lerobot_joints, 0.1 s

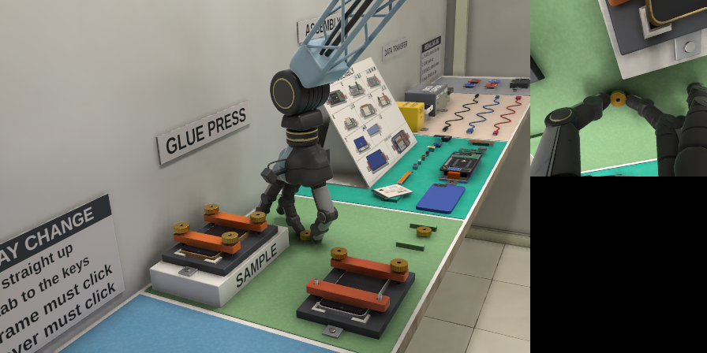R joints -3 39 0 95 0 46 2, 768 32 865, -1 0 -100, 100 0 -1, 23, tips 0 -25 176, 30 111 168, 0 21 177, -30 111 168. Torso joints 433. Base. Camera 33 704 1334, 74 -58 -34, -64 -77 -7
{"j1.pos": -2.8, "j2.pos": 39.3, "j3.pos": -0.3, "j4.pos": 94.8, "j5.pos": 0.4, "j6.pos": 46.4, "j7.pos": 2.4, "grip.pos": 15, "thumb_x.pos": 0.0, "thumb_y.pos": -25.4, "thumb_z.pos": 175.7, "index_x.pos": 30.3, "index_y.pos": 110.9, "index_z.pos": 167.8, "middle_x.pos": 0.0, "middle_y.pos": 20.9, "middle_z.pos": 177.4, "ring_x.pos": -30.3, "ring_y.pos": 111.0, "ring_z.pos": 167.8, "t1.pos": 432.6, "forward.pos": 0.0, "left.pos": 0.0, "turn_left.pos": 0.0}

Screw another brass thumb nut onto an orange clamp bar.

{"j1.pos": -2.8, "j2.pos": 38.5, "j3.pos": -0.3, "j4.pos": 94.7, "j5.pos": 0.4, "j6.pos": 47.0, "j7.pos": 2.4, "grip.pos": 5, "thumb_x.pos": 0.0, "thumb_y.pos": -19.7, "thumb_z.pos": 174.2, "index_x.pos": 30.3, "index_y.pos": 102.8, "index_z.pos": 172.8, "middle_x.pos": 0.0, "middle_y.pos": 14.1, "middle_z.pos": 175.2, "ring_x.pos": -30.3, "ring_y.pos": 102.9, "ring_z.pos": 172.7, "t1.pos": 432.6, "forward.pos": -0.1, "left.pos": 0.0, "turn_left.pos": 0.0}
